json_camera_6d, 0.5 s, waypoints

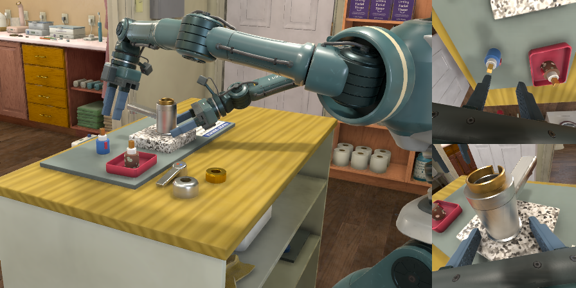R -121 -46 1316, -90 44 -3, -19 -32 93, 81. L -265 -79 1185, -27 96 10, 65 26 -71, 43. Base. Camera 442, 3 -95 -32
{"right": {"position": [-0.121, -0.046, 1.316], "rotation": [-0.396, -0.838, -0.375, -0.192, -0.324, 0.927], "gripper": 0.081}, "left": {"position": [-0.265, -0.079, 1.185], "rotation": [0.710, 0.122, 0.694, 0.652, 0.258, -0.713], "gripper": 0.043}, "base": [0.000, 0.000, 0.000]}

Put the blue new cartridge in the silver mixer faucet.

{"right": {"position": [-0.119, -0.034, 1.318], "rotation": [-0.425, -0.821, -0.381, -0.198, -0.326, 0.924], "gripper": 0.081}, "left": {"position": [-0.281, -0.074, 1.207], "rotation": [0.714, 0.201, 0.671, 0.617, 0.272, -0.739], "gripper": 0.043}, "base": [0.000, 0.000, 0.000]}
